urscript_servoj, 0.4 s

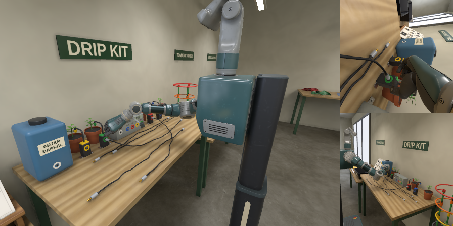R joints 53 23 -59 83 59 -45 -63, 664 53 87, 67 4 -74, -7 100 -1, 11, tips 17 28 107, 17 66 108, 6 43 74, -10 40 66, -21 39 60. Torso joints 743. Base. Camera -75 616 513, 48 -82 -31, -86 -51 2
servoj([0.9266, 0.4011, -1.0265, 1.4461, 1.0328, -0.7810, -1.0997])
rq_move(226)
set_thumb([0.017, 0.028, 0.107])
set_index([0.017, 0.066, 0.108])
set_middle([0.006, 0.043, 0.074])
set_ring([-0.010, 0.040, 0.066])
set_little([-0.021, 0.039, 0.060])
set_torso([0.743])
set_base([0.000, 0.000, 0.0000])

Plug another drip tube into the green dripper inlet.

servoj([0.9218, 0.3562, -1.0621, 1.3762, 0.9780, -0.7678, -1.1126])
rq_move(239)
set_thumb([0.018, 0.033, 0.105])
set_index([0.018, 0.061, 0.106])
set_middle([0.006, 0.044, 0.073])
set_ring([-0.010, 0.041, 0.065])
set_little([-0.021, 0.039, 0.059])
set_base([0.000, 0.000, -0.0003])
